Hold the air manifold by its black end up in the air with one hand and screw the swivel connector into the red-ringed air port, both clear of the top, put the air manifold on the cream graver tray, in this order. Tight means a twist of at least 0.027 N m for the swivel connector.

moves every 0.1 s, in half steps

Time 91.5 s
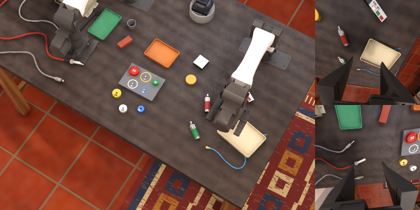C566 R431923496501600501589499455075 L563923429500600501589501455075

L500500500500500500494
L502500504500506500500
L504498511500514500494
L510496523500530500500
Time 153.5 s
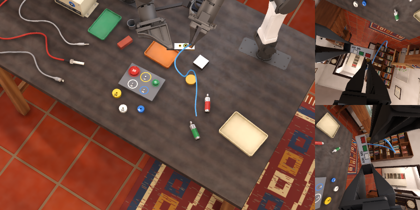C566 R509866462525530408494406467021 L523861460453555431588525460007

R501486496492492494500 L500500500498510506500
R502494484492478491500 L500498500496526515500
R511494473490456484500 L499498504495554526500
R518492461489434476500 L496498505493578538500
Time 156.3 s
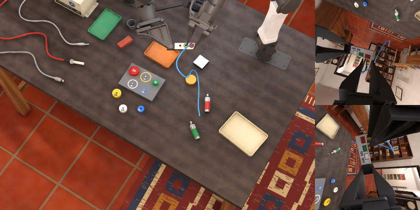C566 R509866462526530408494405468021 L523861460452555431588525459022

hold
hold
L499502502501498498500
hold
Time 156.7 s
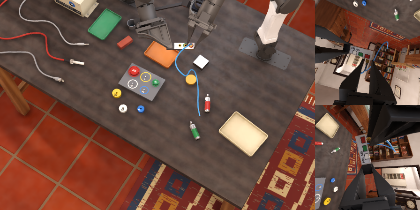C566 R509866462526530408494406468021 L523861460453554431588525459022

L499500502501498498477
hold
hold
hold
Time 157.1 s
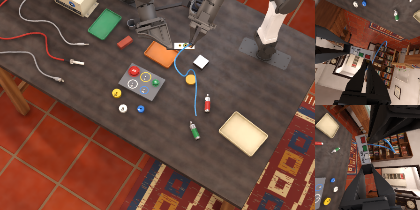C566 R509866462526530408494406468021 L523861460453555431588525460008

R502484501494498495500 L500500500499504502500
R501492493495488493500 L501498498498516509500
R505498481493470489500 L499496502497538520500
R515496468491446483500 L499496504494564531500
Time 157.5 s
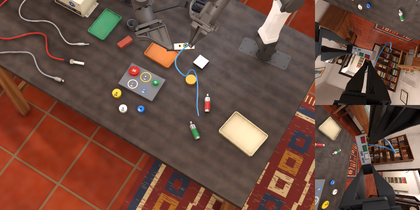C566 R509867460535529411495406468021 L523861460442552437581529449008

R519496459490428474500 L495496503491586541500
R527494455489414469500 L492492507489604553500
R532488459488408463500 L491488508487614559500
R534482466488408463500 L491490508490612558500
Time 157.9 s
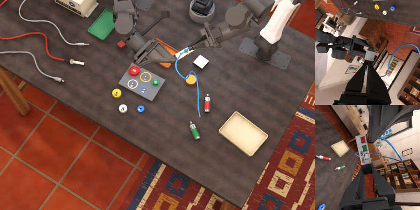C566 R513872452576519437495406466021 L522862461406529483529541413008

R536480477490416467500 L497492508492600552500
R536482490491434475500 L501496506496578538500
R530486498494454482500 L503502502499552524510
R520490500495474491500 L502508497500528513500
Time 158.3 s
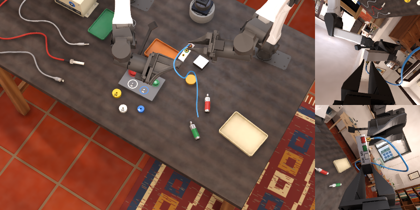C566 R518870450594505467494406467021 L522861463403508525480539410018

hold
hold
R502494501498500499500 L500502497501498498500
R495494503500508503500 L501488498501488496500
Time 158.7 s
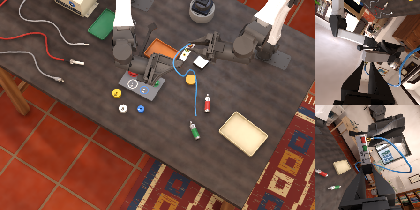C566 R518870450595505469494406468021 L522861463404507527478539410018

R487494507502520507500 L501478498501474488505
R481490518503536512500 L504472498502454481500
R475478529499550517500 L503472502503436474500
R472466536496564522500 L506478502503420467500
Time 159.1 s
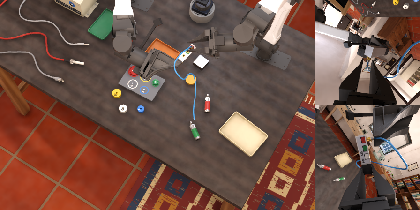C566 R516872452585514450495406465021 L522859461402520499509542410023

R471464541496572525500 L507486498507410459500
R471466543499578524500 L506498492507402455500
R477472545500576523500 L508504493507404455500
R481478544502570520500 L508506496505412458500
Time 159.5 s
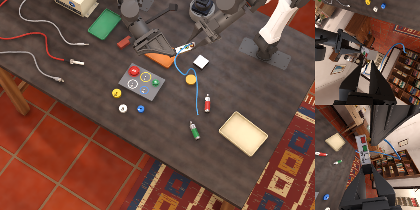C566 R511867458552525418494405468021 L522859460425545451565536433023

R483478538500560516500 L507506501504426465500
R488474529499546512500 L505508507503444474500
R493470522495532506500 L502508507501462483500
hold
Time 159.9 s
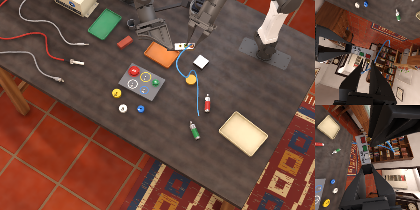C566 R509866462527530408494406468021 L523861460451555432587525458023

R500476510
hold
hold
hold
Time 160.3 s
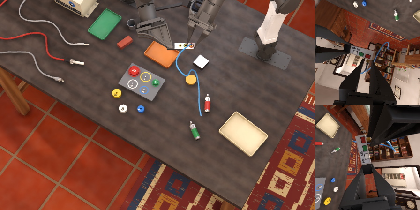C566 R509866462526530408494406468021 L523861460453555431588525459023

L499500502500498500477
hold
hold
hold
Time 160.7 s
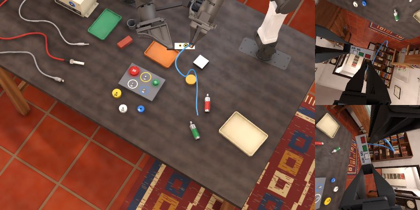C566 R509866462526530408494406468021 L523861460453555431588525460008

L499500502500500500500
R501482498492492494500 L499498502499510504500
R501488486492480491500 L499496502497524513500
R510492475490458484500 L498496503496552525500
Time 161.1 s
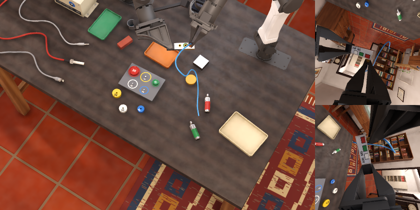C566 R509867461531529410495405468021 L523861461446552434584528453008

R517494462490438477500 L496498505493576535500
R525494456489420471500 L492496504491598547500
R527490455489410466500 L488490509488612557500
R532484462490408461500 L488490509489616560500
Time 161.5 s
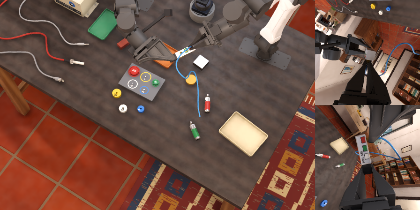C566 R512872453571521433495406466021 L522862461409533475537540416007

R535480472490412464500 L491494508491610557500
R537480486492426471500 L499496507494588543500
R535484494493444479500 L502502504497564530510
R527488501496464486500 L502506501499538517500
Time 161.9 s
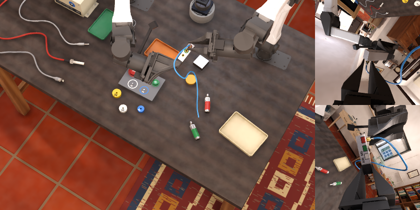C566 R518871450594506466494406467021 L522861462403509522483539410017

R516490502 L501508496
R500494503498498499500 L501496498501500498500
R489496504501512506500 L501482498501484493505
R484494510503528510500 L502476497501464486500
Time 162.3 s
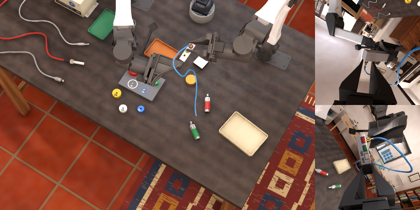C566 R518871450594507465494406467021 L522861462403510521484541410022

R477486520502544514500 L504474498502446478500
R472472532498558519500 L505476504503428470500
R470464538496568525500 L506482502504414462500
R469462542497576526500 L507492498506406457500
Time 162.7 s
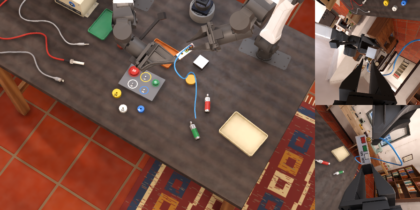C566 R513869453575518436494406467021 L522859461406529480531542415022

R475468544499578524500 L508502493507402455500
R481474544501574521500 L509504495506406457500
R483478540501566518500 L508504496504416462500
R484476533500552513500 L506506502502436471500
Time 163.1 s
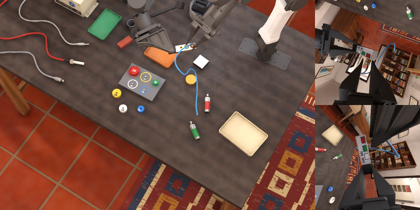C566 R510867460539528412494406468021 L523860460439551439579530447022

R489472527497538508500 L505508507500456480500
R494470518495524503500 L502508507500474487500
hold
hold
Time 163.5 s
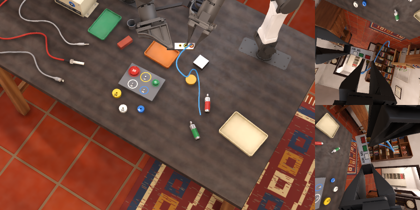C566 R509866462525530408494406468021 L523861461453554431588525459022

hold
hold
hold
L499500502501498498477
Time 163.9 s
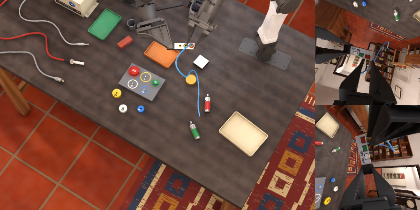C566 R509866462525530408494406468021 L523861461453554431588525459022

hold
hold
hold
R502480504494498495500 L499498502500504503500
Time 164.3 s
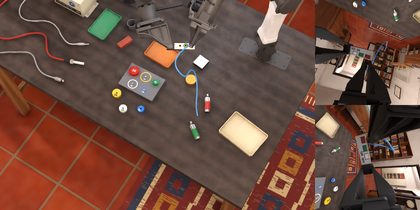C566 R509866462525530408494406468021 L523861460453555431588524460007

R502490494493488492500 L500496500498516509500
R506496482493472489500 L497494500498534519500
R513496470489448481500 L496496502494560531500
R521494460490428474500 L493496502492584542500
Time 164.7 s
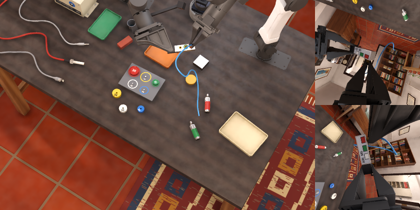C566 R510869459542528414495406467021 L524862461434549443574531441007

R526492457489412469500 L491492505489604553500
R532486459488406463500 L488486509489614560500
R533480468490408461500 L488486509490612558500
R536478480489416466500 L495490509494604553500
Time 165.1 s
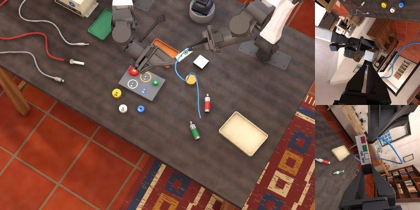C566 R514872450583515446494406466021 L522862460403522495514541410008

R536480493490430474500 L501496511496582540500
R530486503494448482500 L503502510499558527500
R523490510493466489500 L502506507500534513500
R516490512
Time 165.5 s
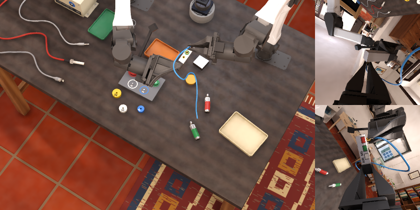C566 R518871449594506466493406466021 L522861461403508524481539410008

hold
R510486513494488498500
hold
hold
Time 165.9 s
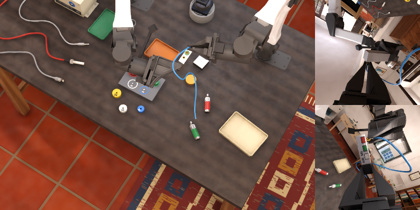C566 R518872448594505467493406466021 L522861461403508524481539410008

hold
hold
hold
L501504506502508501500
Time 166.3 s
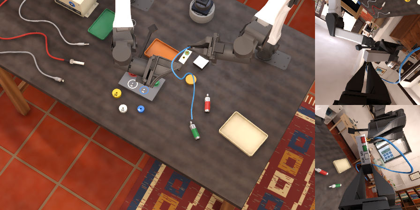C566 R518872449594505467493406466021 L522861461403508524481539410008

hold
hold
hold
L501504506502508501510
hold
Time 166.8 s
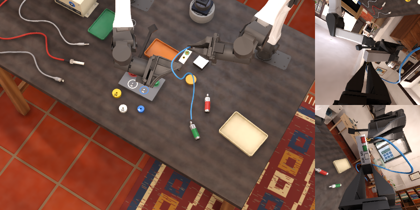C566 R518872449594505467493406466021 L522861461403508524481539410008

hold
hold
R503486510496498499500 L502496501500498500500
R494486511498508503500 L503480502501488498500
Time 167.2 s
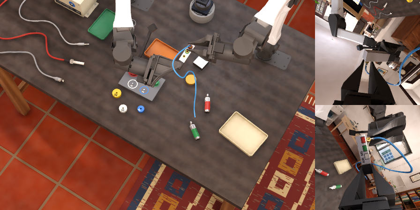C566 R518871449595505469494406466021 L522861462404508526479539411018

R486486514498522509500 L506476499502470494505
R481482524499538514500 L507482501506448487500
R478474531498554519500 L506484502504430482500
R476468537496566522500 L505482504502416481500
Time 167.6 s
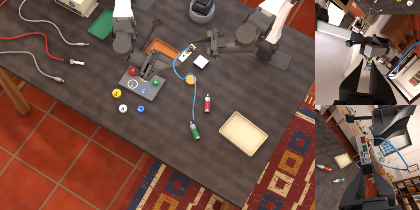C566 R516872451587513452495406465021 L523859461401514501505542409023

R473466540496574525500 L506492499502406478500
R475470544499576524500 L507504495503402474500
R480474545503574522500 L508506493501408473500
R479476542502570520500 L513500500494418478500
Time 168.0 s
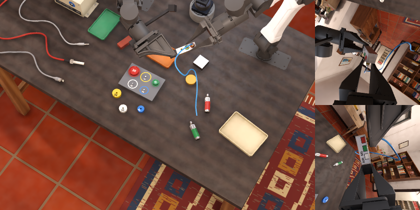C566 R512868457555524420494406468021 L522860460418529450558538427023

R483476535500558516500 L511494506492434484500
R488472529497544510500 L507498511491452488500
R492470519493528505500 L501500508495472493500
R496472515 L501502506498486496500
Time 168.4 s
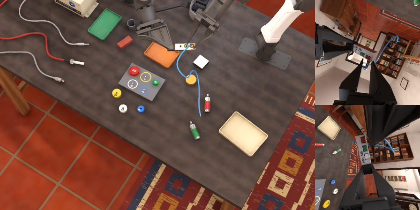C566 R509866461527530408494406468021 L524860461441532426581529449023

hold
L499498502
hold
hold
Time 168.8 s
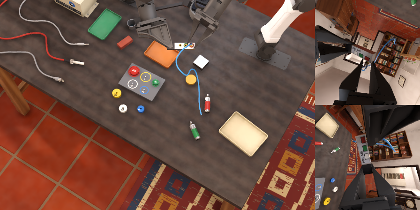C566 R509866462525529408494405468021 L524860461443532424582529450023

hold
hold
hold
hold
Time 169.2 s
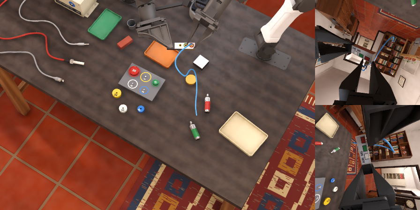C566 R509866462525529408494405468021 L524860461443532424582529450023

hold
L499498502500500500477
hold
hold
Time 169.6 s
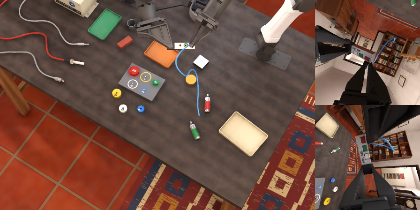C566 R509866462525529408494405468021 L524860461443532424582529450008

L499498502
hold
R500488503497498495500 L500494500499502502500
R500498497498494496500 L503490500498506506500
R502496494497490495500 L503488500497512508500
R505490491495488493500 L502488501497514510500
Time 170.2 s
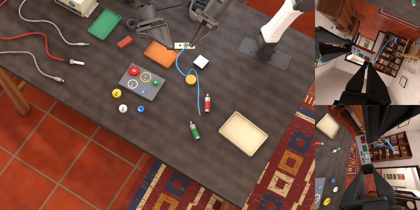C566 R509866462527529408495405468021 L524860461441531426581528448008

R506488489493488492500 L503488500
L503488500498506509500
hold
hold
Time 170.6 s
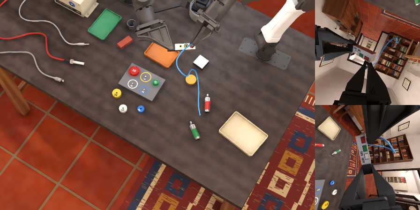C566 R509867461531529409495405468021 L524861461438530428578529445007

R502482497494498495539
hold
hold
hold
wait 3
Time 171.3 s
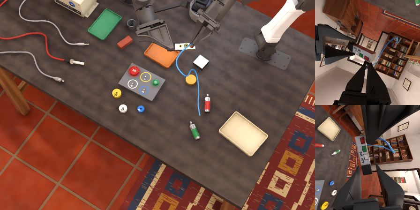C566 R509866461531528409495405469054 L524861461437530428578529445007

R500486497
R500490497 L500484500
R501498498498500499500 L498476499497500510500
R502508504502502501500 L498468499497498513500
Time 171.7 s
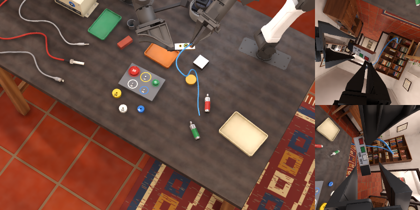C566 R510865461531527409494405470060 L524861461437530428578529444007

R498504516 L500468497
R488498531 L500468497
R474486559502502501500
R453478573502506501500 L502468494
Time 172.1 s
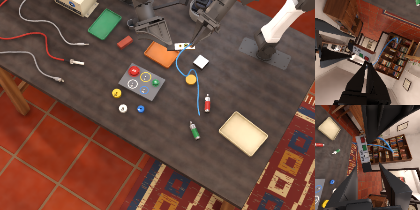C566 R508865464530528409495405469060 L524861461437530428578530444007

R426482556500514500500 L511470486
R405492524502522501500 L527472473500496513500
R415504502503522500500 L554476451501494511500
R437510496504516501500 L579486432504492508500
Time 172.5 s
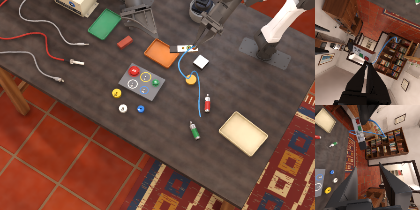C566 R495861470520527406491405471060 L528859457438530428578532446007

R464510500 L599498420506492505500
R482508504503504500500 L607508416509492502500
L610512418510494500500
L613516421510494500500
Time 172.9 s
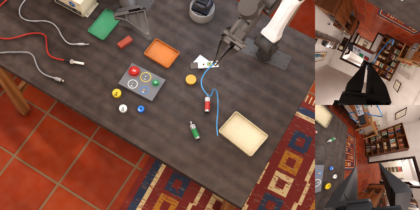C566 R491862469517528405490405470060 L545861442441534426581535452007

L615518425512494501500
L615524428512496501500
L617530429513498500500
L618528435513498500500
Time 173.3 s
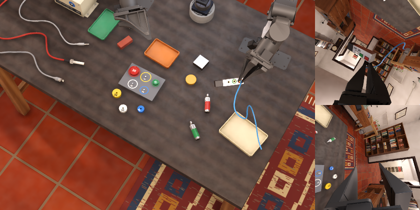C566 R490862469517528405490405470060 L565868430444542428582538458007

L619526443512500501500
L619526449509500502500
L618532453510502503500
R498504506 L617538455512502504500
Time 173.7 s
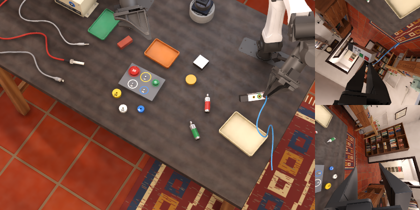C566 R490862469517528405490405470060 L585875420445549432583541463007

L616546459513504506500
L614552462515504504500
L610562467519506505500
L601574472523506506500
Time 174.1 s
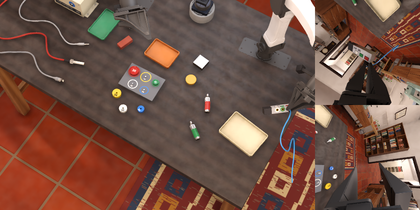C566 R490862469517528405490405470060 L605886414444556439582546466007

L583592481529506508500
L555606492537508508500
L508614503544508509500
L466612514547508509500
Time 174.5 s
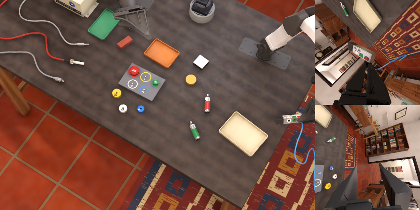C566 R490862469517528405490405470060 L616904412440566454580555474007

L427602522548512507500
L396594525548514510500
L379584522548518510500
L371578518548520510500
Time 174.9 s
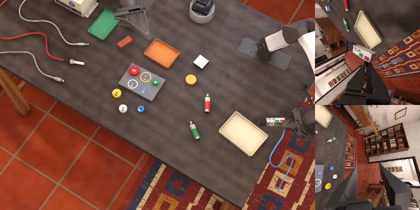C566 R490862469517528405490405470060 L602920415435573477576563483007

L372574514547520509500
L382574511545518507500
L411572506539512505500
L443566501529506502500
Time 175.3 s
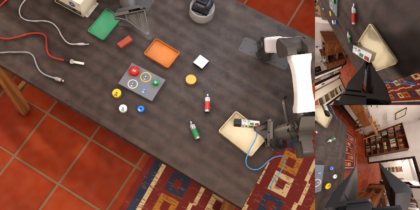C566 R490862469517528405490405470060 L583933417431572503572569492007

L466548501520502500500
L481530498
L490514497
L495506496
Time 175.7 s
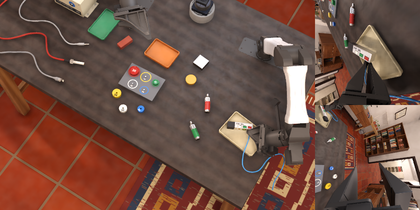C566 R490862469517528405490405470060 L579940418431572510572569497007

hold
hold
hold
hold
